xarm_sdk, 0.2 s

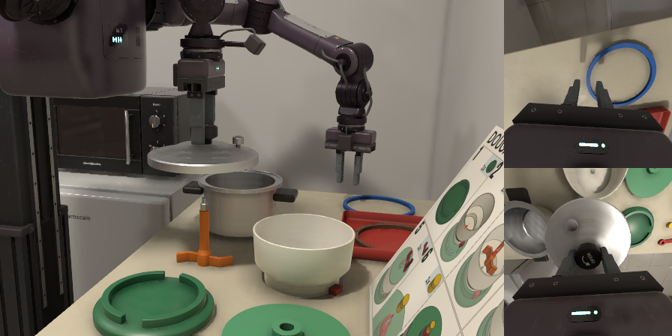R 311 -88 224, 0 0 -100, 1 -100 0, 47. L 549 323 61, 0 1 -100, 95 -30 0, 30. Base. Camera 549 -848 357, -19 95 -23, 98 20 2
right.set_servo_cartesian([310.9, -88.0, 224.0, 179.8, 0.0, 0.8])
right.set_gripper_position(362)
left.set_servo_cartesian([549.0, 323.4, 61.2, 179.9, -0.5, 72.5])
left.set_gripper_position(231)
base.move(0.0, 0.0, 0.0)

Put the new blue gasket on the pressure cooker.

right.set_servo_cartesian([310.7, -87.9, 225.1, 179.8, -0.1, 0.8])
right.set_gripper_position(286)
left.set_servo_cartesian([548.8, 322.8, 50.1, 179.9, -0.5, 72.5])
left.set_gripper_position(169)
base.move(0.0, 0.1, 0.0)
